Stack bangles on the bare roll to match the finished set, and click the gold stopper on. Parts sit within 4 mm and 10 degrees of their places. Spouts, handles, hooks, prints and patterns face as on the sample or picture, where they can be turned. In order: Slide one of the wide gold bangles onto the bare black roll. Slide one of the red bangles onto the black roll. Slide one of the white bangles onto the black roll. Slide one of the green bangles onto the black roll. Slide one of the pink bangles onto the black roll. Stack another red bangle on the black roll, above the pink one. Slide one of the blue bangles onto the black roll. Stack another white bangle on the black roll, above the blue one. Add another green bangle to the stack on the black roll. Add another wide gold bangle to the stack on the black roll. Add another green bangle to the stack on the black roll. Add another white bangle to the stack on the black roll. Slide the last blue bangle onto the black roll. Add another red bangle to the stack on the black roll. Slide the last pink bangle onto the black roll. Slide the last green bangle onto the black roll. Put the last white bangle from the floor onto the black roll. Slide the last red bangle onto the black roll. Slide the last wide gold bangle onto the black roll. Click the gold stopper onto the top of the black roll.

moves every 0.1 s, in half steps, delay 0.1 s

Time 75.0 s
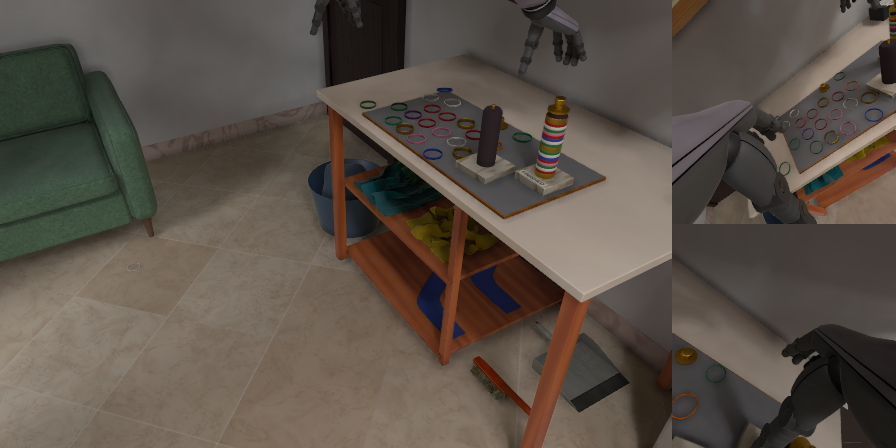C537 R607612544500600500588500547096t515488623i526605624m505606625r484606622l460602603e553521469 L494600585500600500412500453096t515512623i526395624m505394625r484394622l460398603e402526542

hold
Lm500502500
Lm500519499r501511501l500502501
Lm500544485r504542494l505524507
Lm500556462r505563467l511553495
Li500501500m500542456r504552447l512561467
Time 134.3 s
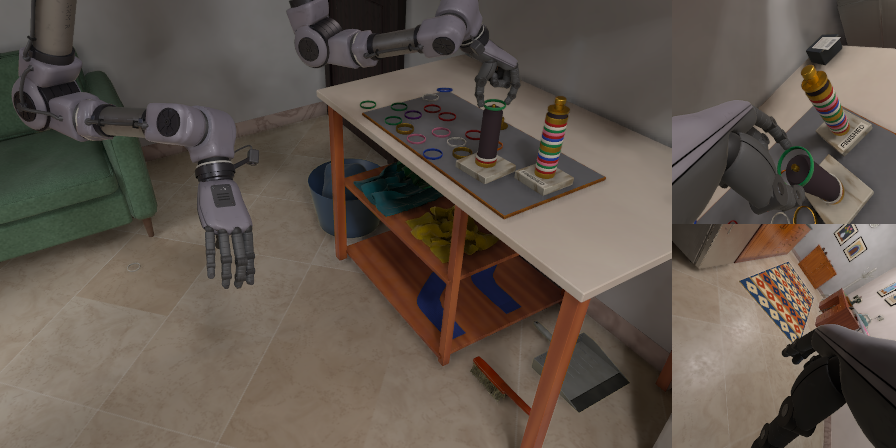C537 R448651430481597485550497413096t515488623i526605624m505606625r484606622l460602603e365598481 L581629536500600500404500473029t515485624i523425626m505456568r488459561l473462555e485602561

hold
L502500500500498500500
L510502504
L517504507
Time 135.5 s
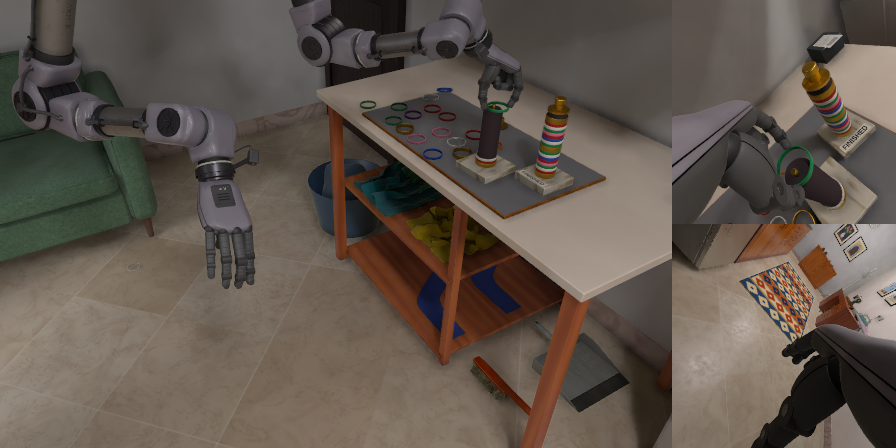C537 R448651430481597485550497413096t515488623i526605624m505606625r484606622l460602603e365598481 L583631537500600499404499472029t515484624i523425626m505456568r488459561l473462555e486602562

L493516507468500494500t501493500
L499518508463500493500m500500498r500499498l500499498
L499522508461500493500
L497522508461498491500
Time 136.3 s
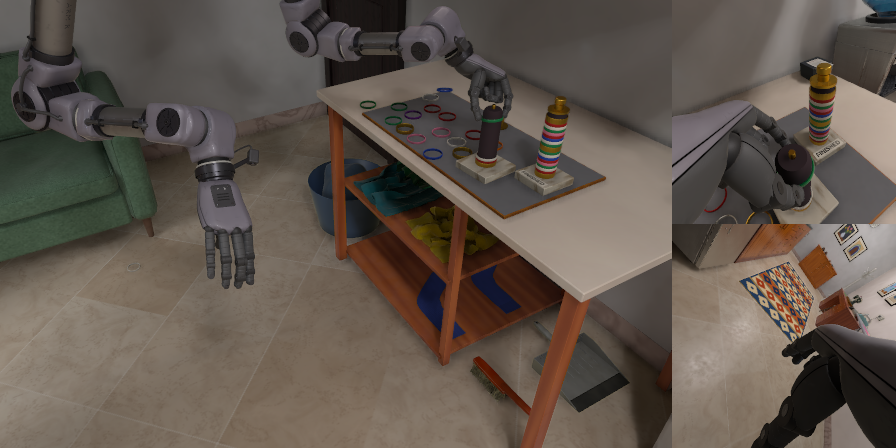C537 R448651430481597485550497413096t515488623i526605624m505606625r484606622l460602603e365598481 L580638538508588453404495472029t514484625i523426626m505456566r488458558l472461553e477603586

L497558504474498495500
L500564502484498497500
L500564502
L500564500
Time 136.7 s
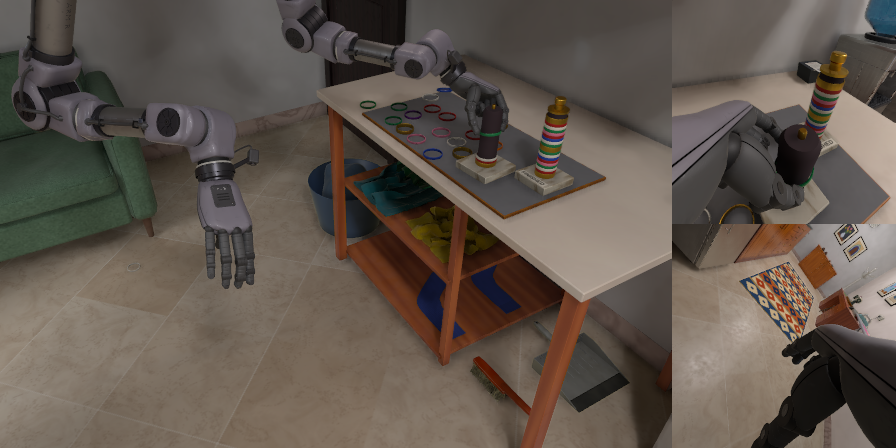C537 R448651430481597485550497413096t515488623i526605624m505606625r484606622l460602603e365598481 L580649538512578438404492472029t514484625i523426626m505456566r488458558l472461553e475603591

L498560500
L498542500t502492499
L500524500
hold
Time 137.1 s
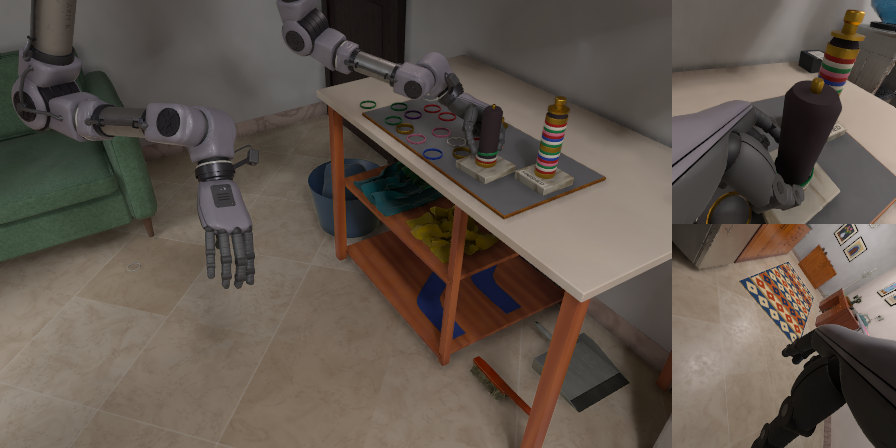C537 R448651430481597485550497413096t515488623i526605624m505606625r484606622l460602603e365598481 L580660538512577438404492472029t514484625i523426626m505456566r488458558l472461553e475604587

hold
hold
L498502500502500498500t500494499i500506499
L497502504t500498500i500502500
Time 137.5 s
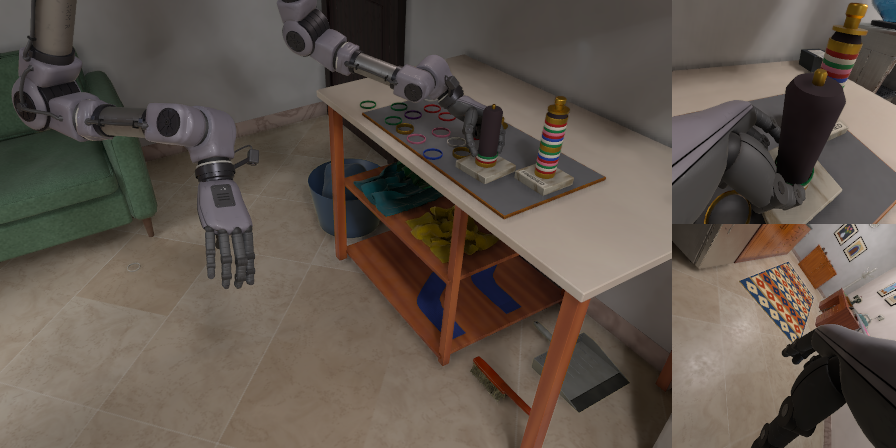C537 R448651430481597485550497413096t515488623i526605624m505606625r484606622l460602603e365598481 L581661538512577438404493472028t515484625i523425626m505456566r488458558l472461553e475604587

L490500521t500501500i500499500
L484498544
L473496572506500501500t500501500i500499500
L466494587514502502500t500503500i501496500m500500503r500501502l500501502
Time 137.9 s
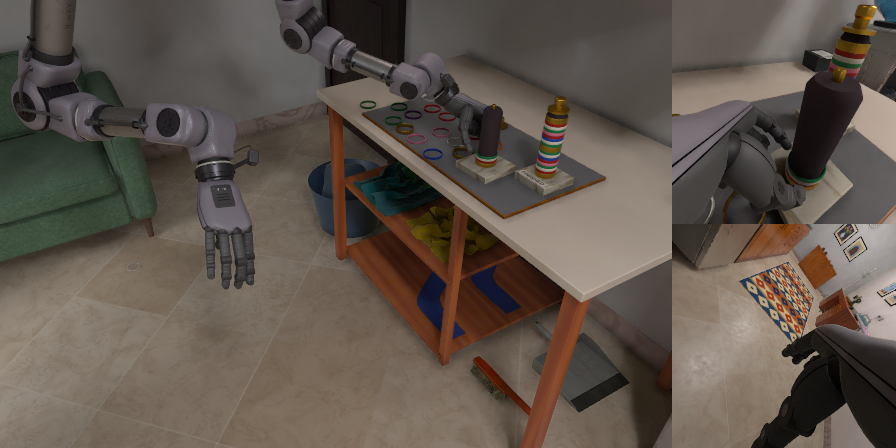C537 R448651429481597485550497413096t515488623i526605624m505606625r484606622l460602603e365598481 L578661544513578439404494472030t515485625i523425626m505456566r488458558l472461553e474603591

L464494591523502506500t500505500i501494500m500501505r500501505l500501504
L467496584531502508500t500503500m500500506r500501505l500501505
L469498574537502507500m500500505r500501505l500501504
L470502564537502507500m500500504l500501503
